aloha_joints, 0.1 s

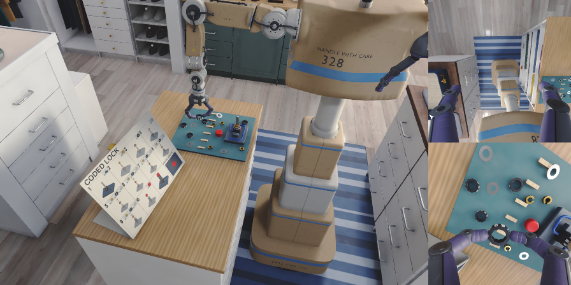R joints 13 100 -96 106 -7 -7 -25, 38 -580 113, 0 -2 -100, -41 91 -1, 30, tips 0 -25 130, 0 22 130. L joints 155 -14 -146 65 -43 85 -97, 396 83 616, 1 0 -100, 0 -100 0, 126, tips 0 75 146, 0 -74 147. Torso joints 737. Base. Camera 1119 -258 1062, -69 -16 -70, -22 98 -1
[2.709, -0.240, -2.549, 1.137, -0.750, 1.479, -1.690, 1.00, 0.000, 0.075, 0.146, 0.000, -0.074, 0.147, 0.221, 1.748, -1.674, 1.846, -0.118, -0.119, -0.430, 0.24, 0.000, -0.025, 0.130, 0.000, 0.022, 0.130, 0.737, 0.000, 0.000, 0.000]

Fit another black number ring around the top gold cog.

[2.708, -0.243, -2.551, 1.132, -0.749, 1.483, -1.689, 1.00, 0.000, 0.075, 0.146, 0.000, -0.074, 0.147, 0.266, 1.827, -1.723, 2.110, -0.125, -0.288, -0.487, 0.22, 0.000, -0.024, 0.130, 0.000, 0.021, 0.130, 0.736, 0.000, 0.000, 0.000]
